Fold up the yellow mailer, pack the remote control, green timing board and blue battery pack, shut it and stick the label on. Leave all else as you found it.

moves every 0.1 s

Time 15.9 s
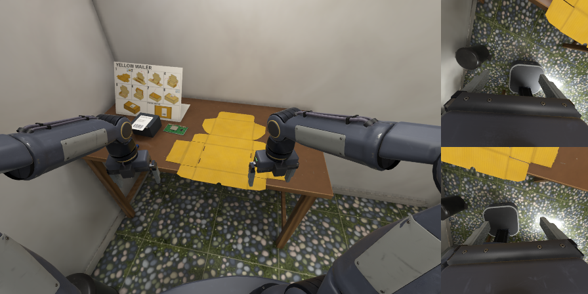C545 R541628342500600500599500513110e573535279 L435634344500600500599500513110e423539275

R500499499 L500499499
R500497499 L500496499
R500490499e500491500 L500490499e500491500
R500481499e500482500 L500481499e500482500
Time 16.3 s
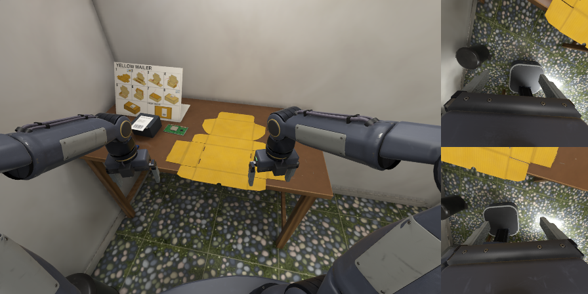C545 R541627342500600500599500513110e573535278 L435633344500600500599500513110e423539275

R500474499e500476500 L500474499e500476500
R500474499e500477500 L500474499e500477500
R500477499e500478501 L501477499e500478501
R500484499e499480503 L501484499e500480503
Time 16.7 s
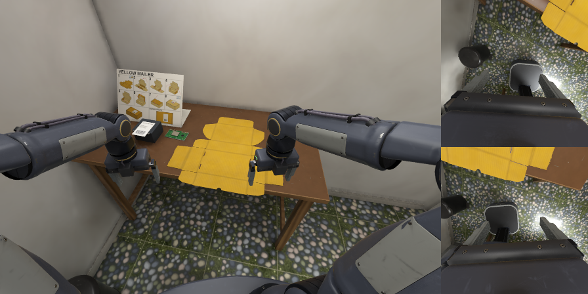C545 R541627342500600500599500513110e573535278 L435632344500600500599500513110e423539275

hold
hold
hold
R500498499
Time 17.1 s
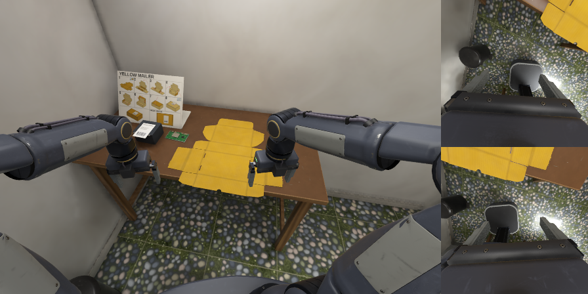C545 R541628342500600500599500513110e573535279 L435634344500600500599500513110e423539275

hold
B501500498
B509503488
B521506471
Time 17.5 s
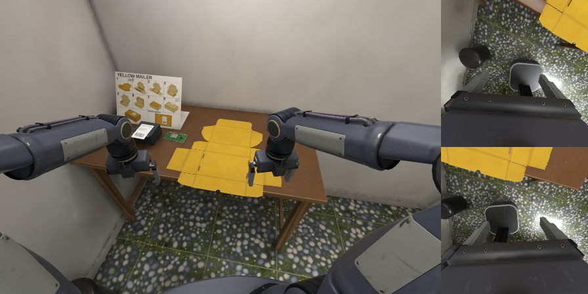C545 R541628342500600500599500513110e573535280 L435633345500600500599500513110e423539275

B535510453
B544512440
B551513432
B551513430
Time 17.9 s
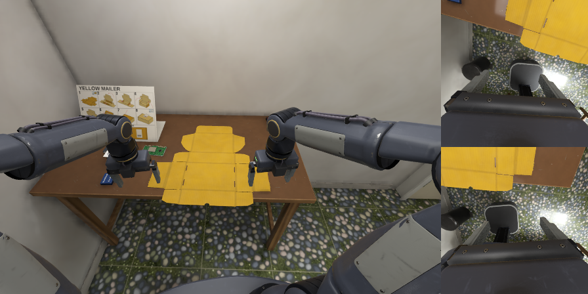C545 R541628342500600500599500513110e574535278 L435634345500600500599500513110e424539271

B548512434
B541510443
B530508459
B516505478
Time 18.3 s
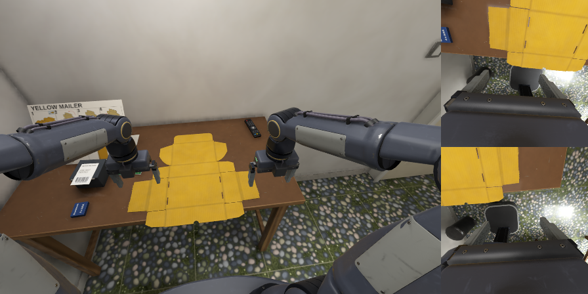C545 R541628341500600500599500513110e574535277 L435634344500600499599500513110e423539272

hold
hold
hold
hold
